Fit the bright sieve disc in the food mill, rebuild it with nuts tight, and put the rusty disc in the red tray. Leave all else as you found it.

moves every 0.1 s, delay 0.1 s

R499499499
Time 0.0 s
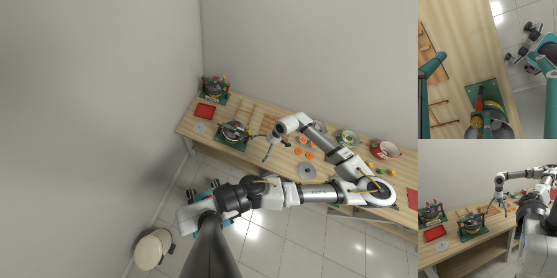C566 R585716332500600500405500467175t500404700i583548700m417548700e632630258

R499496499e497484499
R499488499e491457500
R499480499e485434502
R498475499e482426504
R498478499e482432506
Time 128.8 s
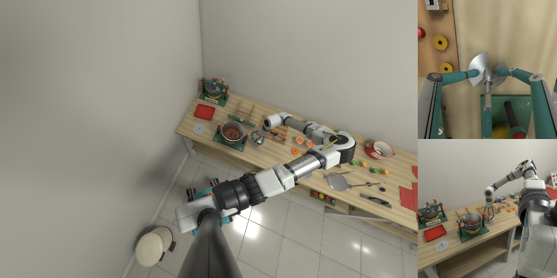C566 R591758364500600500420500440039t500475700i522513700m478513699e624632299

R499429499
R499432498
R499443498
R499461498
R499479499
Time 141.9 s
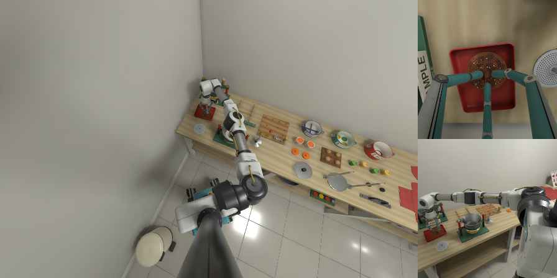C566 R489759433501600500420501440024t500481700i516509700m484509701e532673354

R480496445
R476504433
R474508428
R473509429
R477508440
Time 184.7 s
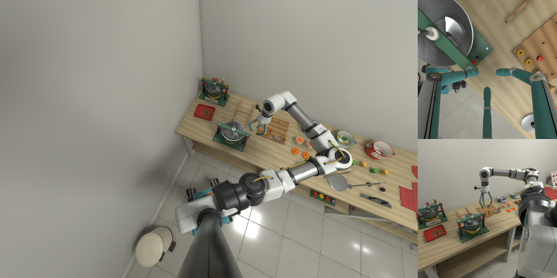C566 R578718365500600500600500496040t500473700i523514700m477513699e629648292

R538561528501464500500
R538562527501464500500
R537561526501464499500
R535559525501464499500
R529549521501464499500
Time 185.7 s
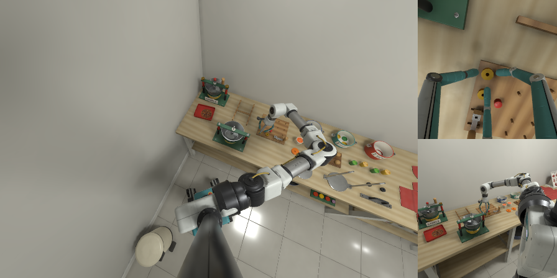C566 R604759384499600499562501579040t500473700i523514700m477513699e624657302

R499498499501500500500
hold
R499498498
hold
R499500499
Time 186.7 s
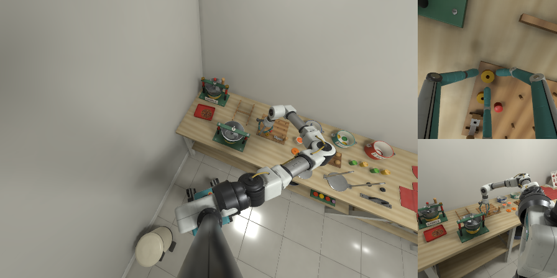C566 R604764384500600500561500579040t500473700i523514700m477513699e624658303

R500503498
hold
hold
R499499499
Rt500511500i491494500m509495500
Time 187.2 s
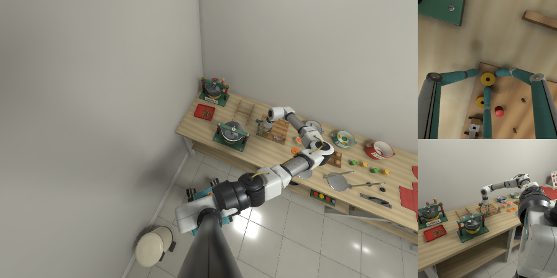C566 R604767384500600500561500579040t500473700i523514700m477513699e624659303

hold
hold
Rt500505499i494497499m505497500
Rt500508498i491495498m508496499
Rt500511497i488493497m511494498
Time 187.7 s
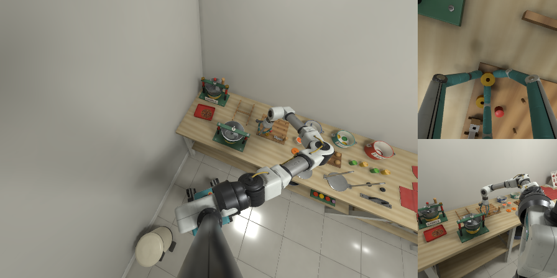C566 R604767384500600500561500579025t500482700i517510700m483510701e624659303

Rt500513496i486491496m514492496
Rt500514495i484489494m516491494
Rt500515495i482488493m519489492
hold
hold
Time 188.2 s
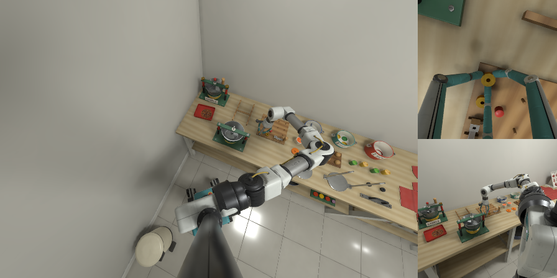C566 R604767384500600500561500579023t500484700i516509701m485510701e624659303

R499486499
R497473499500499500500
R489455499500492500500
R478445498500484500500
R461441498500478500500
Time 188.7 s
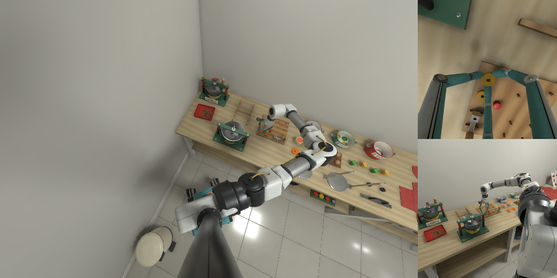C566 R602758384500600500558500582023t500484700i517508701m485510701e625657302

R447442498500476500500
R438443498500475500500
R434444498500475500500
R433445499500475500500
R433446498499475500500
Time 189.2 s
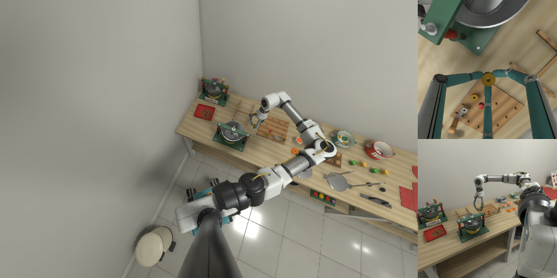C566 R579733384500600501525499597023t500484700i517508701m485511701e624656304

R433447498499476500500
R431450498499476500500e473506540
R428458498500476500500e468504543
R424467498500475500500e463504545
R420481497500475500500
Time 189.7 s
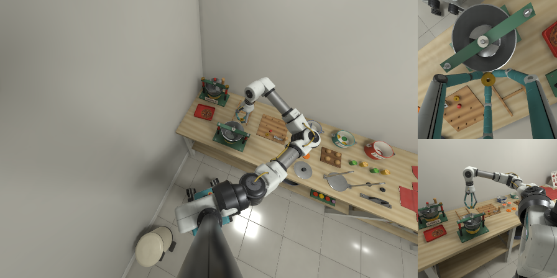C566 R550713383500600500489500599023t500484700i517508701m485511701e613659320

R418492497500475500500
R423503497500476500500
R434511498500476500500e462502530
R454519498500476500500e477500517
R474523498500477501500
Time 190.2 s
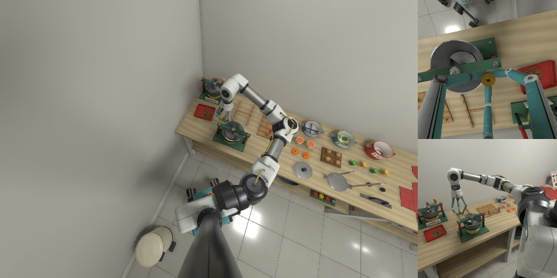C566 R519712382500600500454500589023t500484700i517508701m485511701e594662338

R489519498500483501500
hold
hold
hold
hold
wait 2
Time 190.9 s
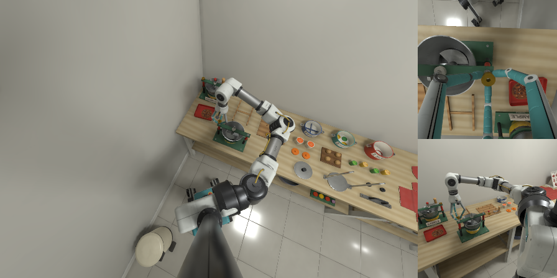C566 R514719382500600500438500579023t500484700i517508701m485511701e591663341

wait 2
R500501498
R501505497
R501508497
R500509497
R500508498
R499508498
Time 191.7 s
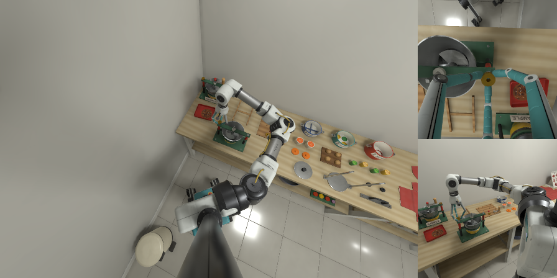C566 R515721382500600500438500579023t500484700i517508701m485511701e592664340

R500505499
hold
hold
hold
R499498498501524499500
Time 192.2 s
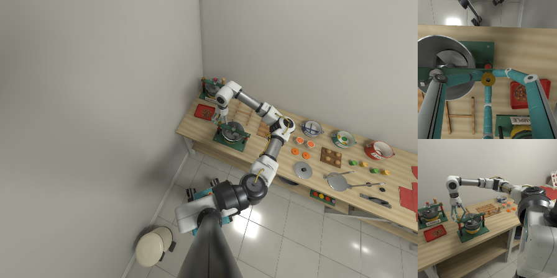C566 R515724382500600500438500579023t500484700i517508701m485511700e592665340

R499498498500549499500
R498498498500568499500t500501500i495500498m501495499
R498498498500573500500t500502500i491501497m502492498
R498499499500574500500i487502496m503489497
R499499499500574500500t500505499i483500495m506487496
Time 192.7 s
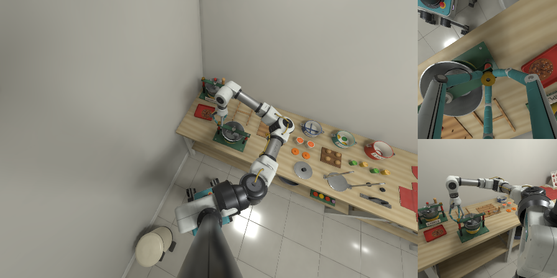C566 R515724382500600500499500600025t500483700i518508700m484511700e591666340

R499499499500574500500t500507498i482498494m510486495
R500498499500574500500t500510497i481495494m514488494
R500498499500575500500
R499498499500575499500
R499498499500574499500
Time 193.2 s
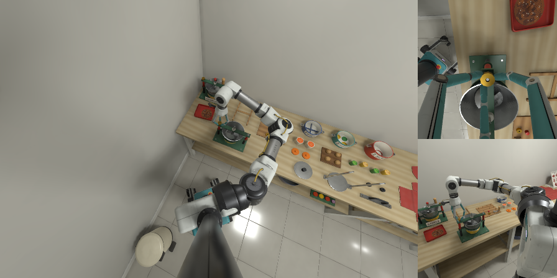C566 R514724382500600500588501547023t500483700i512514699m482502699e591668340

R499498499500574499500e500501500
R500498499500574500500
R500498499501574500500
R500498499500574500500t500502499i504491500m508509500
R500498499500574499500t500503499i506485501m513515500
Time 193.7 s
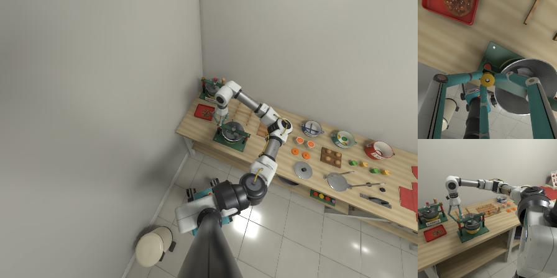C566 R514724383500600500582500443023t500483700i510514699m481501699e591668340

R500498499500575500500t500505498i507480499m517517498
R501499500500575499500t500508498i501481498m519514497
R502499499500575500500t500510497i492490496m515501495
R501499498500574500500t500509498i490505499m503485498
R501499496500574500500i495513501m492478499
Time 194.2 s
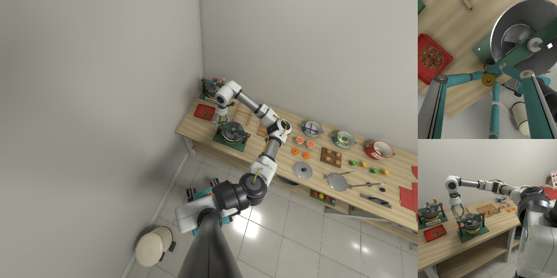C566 R515724383499600500486500401025t500485699i518492698m500523698e590670340

R500498496500574499500i495524501m488480500
R499499498500574500500t500507498i498526501m487481499
R498500500500574500500t500507498i496525499m490479498
R499500501500575500500t500508498i497510499m493477498e502503498
R499499500500571500500i500492500m499474497
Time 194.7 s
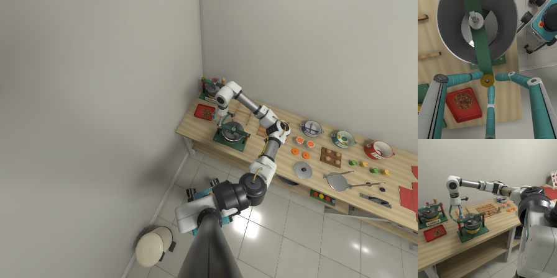C566 R515724382500600500406500466029t500484700i513521699m485516699e590673340

R498499498500550500500t500499500i502482501m507507501
R497498497500526500500t500496500i502483500m506513502
Rt500496500i500475498m503512502
Ri495472495m507514501
Rt500501500i488476494m511516500
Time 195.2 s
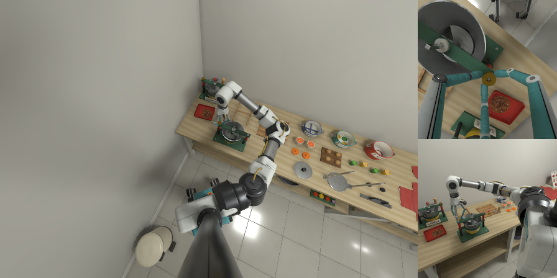C566 R515724382500600500405500532025t500482700i519508701m482504700e589673340

Ri489492496m506503500
Rt500501500i502507501m500495499
R499499498500495500500t500499500i512512504m494490499
R499499499500475500500t500498500i511512504m495492499
R499499499500452500500t500497500i506509503m497496500
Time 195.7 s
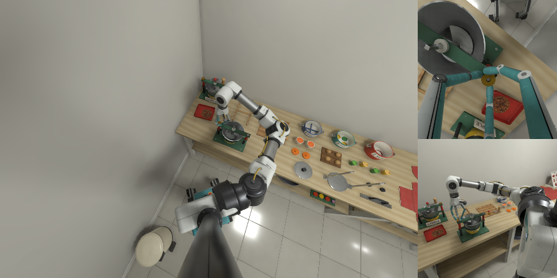C566 R515724382500600500405500530025t500482700i517492698m484513701e589673340

R500498499500434500500t500497500i502507501m497496500
R499498499500427500500t500495500i504508500m495500500
R499498499501426500500t500497500i501508500m498502499
R499499499501426500500i499507499m500503499
R499499499500426500500i497505500
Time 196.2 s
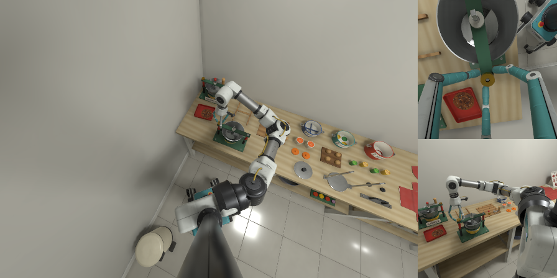C566 R515724382500600500416500446036t500476700i524506700m478509700e590672340

R499499499500425500500m501501500
R498498499500425500500i499501500
R499498499500425500500i499501500
R499498498500425500500
R500499498500425500500
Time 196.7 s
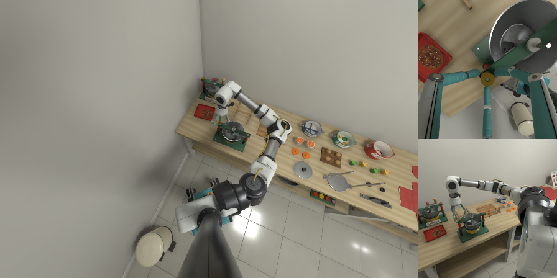C566 R515724382500600500510500400035t500476700i521511700m479511700e590670340

R499499499500425500500
R499499499500425500500
R499498499500426500500
R499498498500426501500
R500498498500425501500
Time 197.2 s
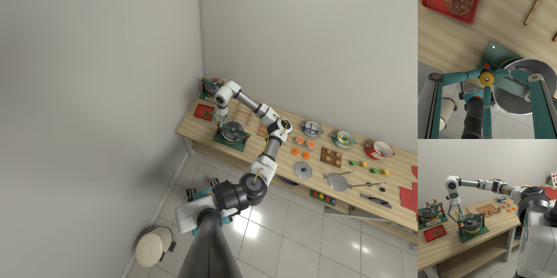C566 R515724382501600499593499464035t500476700i521512700m479511700e590668340

R500499498500425501500
R499499499500425500500
R499499499500425500500
R499498499500425500500
R499498498500425500500e505494498
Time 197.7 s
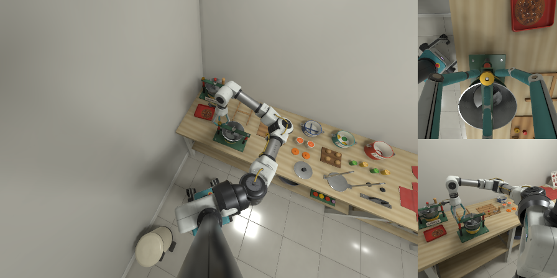C566 R515724382500600500574500567035t500476700i521512700m479511700e591667340

R499499498500426500500
R499499499500426500500
R499499499500426500500
R500499499500429500500
R500499498500449500500
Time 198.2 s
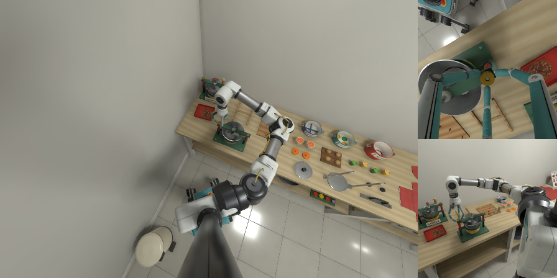C566 R515724382500600500474500597035t500476700i521512700m479511700e591665340

hold
hold
R499498499
hold
Rt500504500i497498500m503499500
